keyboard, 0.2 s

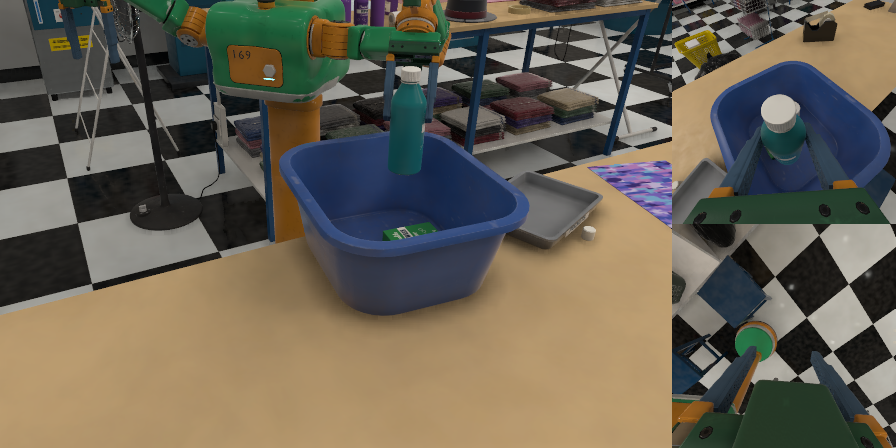R -488 315 1180, 0 100 0, -95 0 31, 80. L 117 321 872, -11 68 -72, -99 1 16, 54. Camera 553, 0 52 86, 100 -1 0

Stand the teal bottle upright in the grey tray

L> d39 r23 w11 q5 x10
